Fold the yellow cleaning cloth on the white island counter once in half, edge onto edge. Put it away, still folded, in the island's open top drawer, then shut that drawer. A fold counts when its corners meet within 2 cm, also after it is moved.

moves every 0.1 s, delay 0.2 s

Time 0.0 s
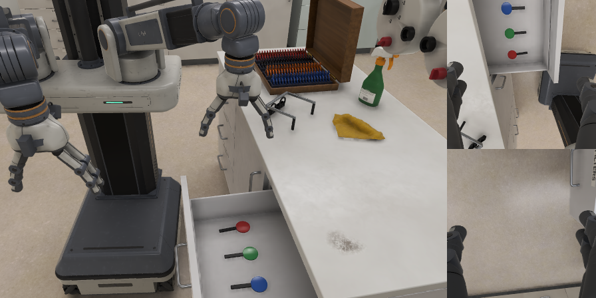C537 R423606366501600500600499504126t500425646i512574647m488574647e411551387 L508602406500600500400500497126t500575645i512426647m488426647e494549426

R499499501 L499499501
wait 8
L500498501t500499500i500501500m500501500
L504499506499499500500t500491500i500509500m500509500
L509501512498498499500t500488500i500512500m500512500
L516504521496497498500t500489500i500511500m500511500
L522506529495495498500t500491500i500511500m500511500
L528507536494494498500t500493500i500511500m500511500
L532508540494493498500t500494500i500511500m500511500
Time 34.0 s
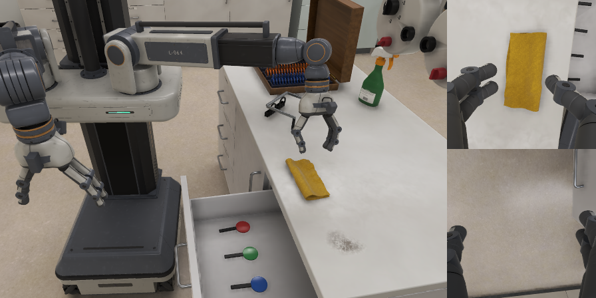C537 R423615366501600500600499504126t500425646i512574647m488574647e411560387 L564630430507594467402500479056t500537646i512464646m488464647e536576460

L498513499508501502500t500495500i500505500m500505500
L498522497513502503500t500495500
L497527496516502503500t500499500i500501500m500501500
L497529496517502503500t500494498i500505499m500505499
L497529497516502503500t500498500i500502500m500502500
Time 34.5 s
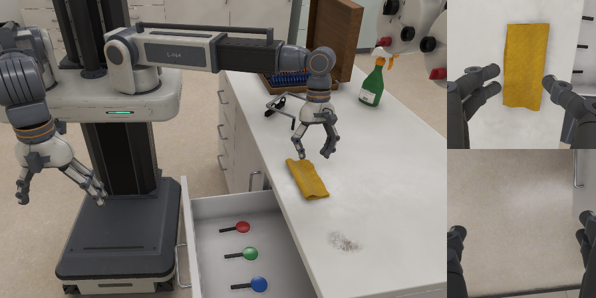C537 R423615366501600500600499504126t500425646i512574647m488574647e411560387 L563639429503598482402500482047t500532646i512468646m488469647e538580452

L497526498512502502500t500495499i500504499m500504499
L498522499507501501500t500501501i500500501m500500501
L499518500m500499500
L499514500501500500500
L499507501
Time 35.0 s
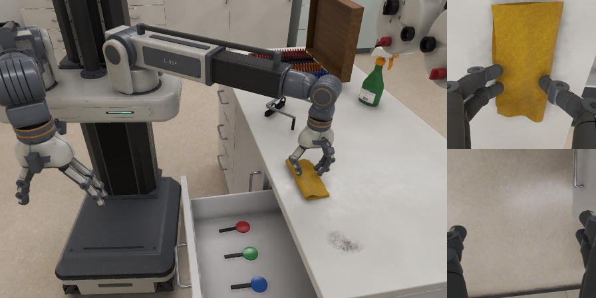C537 R423615366501600500600499504126t500425646i512574647m488574647e411560387 L562652429500600500401500484042t500530645i512471647m488471647e540591442

L499502500
L499499501
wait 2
L499499500
L499500500
L499501501
L499501501i500500499
Lt500501500
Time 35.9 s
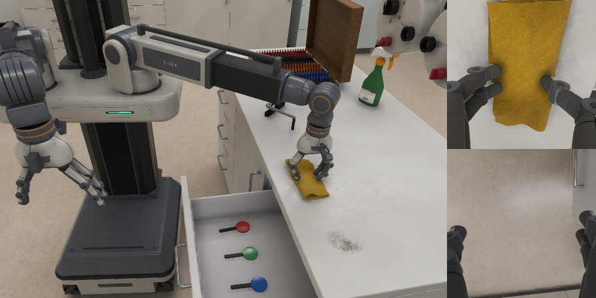C537 R423615366501600500600499504126t500425646i512574647m488574647e411560387 L562655429501600500401501484043t500530646i512470647m488470646e540593441

L499501500t500498500i500503500m500503501
Lt500494499i500505500m500504500
Lt500487496i500510498m500509498
L499501501t500482494i500514497m500513497
Lt500484495i500513497m500513497
hold
L499500500t500497501i500504500m500504500
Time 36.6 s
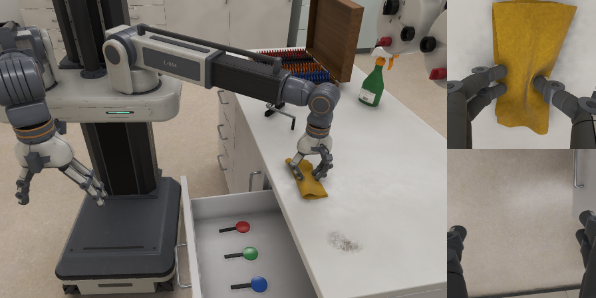C537 R423615366501600500600499504126t500425646i512574647m488574647e411560387 L562655429501600500401501484019t500516642i512480644m488480644e540593441

Lt500502502i500500501m500501501
Lt500504503i500498502m500498502
L499500500t500504503
L500501500t500504503i500498502
Li500497502m500497502
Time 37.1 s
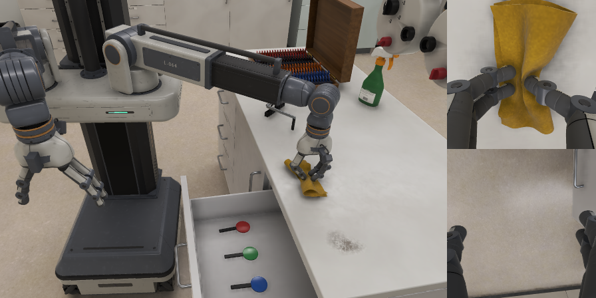C537 R423615366501600500600499504126t500425646i512574647m488574647e411560387 L562655429500600500401500484011t500513642i512485644m488485644e540593441

hold
L499501501t500504501i500496501
Lt500507502i500495502m500495502
Lt500508502i500494502m500494502
Lt500507502i500494502
L500501500t500507501i500494501m500494501
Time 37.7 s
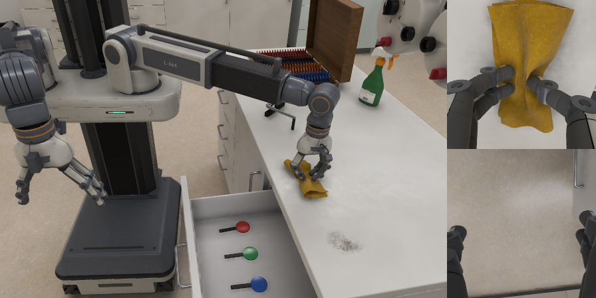C537 R423615366501600500600499504126t500425646i512574647m488574647e411560387 L562655429500600500401500484016t500517644i512484645m488484645e540593441

Lt500506501i500494501m500494501
Lt500506501i500494501m500494501
L499501501t500503501i500497501m500497501
Lt500494498i500504499m500504499
Lt500485495i500511497m500511497
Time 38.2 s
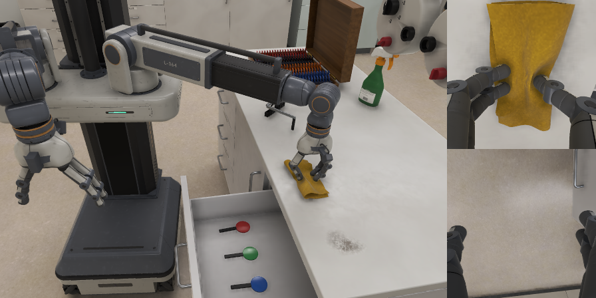C537 R423615366501600500600499504126t500425646i512574647m488574647e411560387 L562655428500600500401500484027t500523645i512479646m488479646e540593441

Lt500477490i500518494m500517494
Lt500477489i500518493m500518493
Lt500483493i500515495m500515495
Lt500491497i500509498m500509498
L500500500t500494499i500507499m500506499
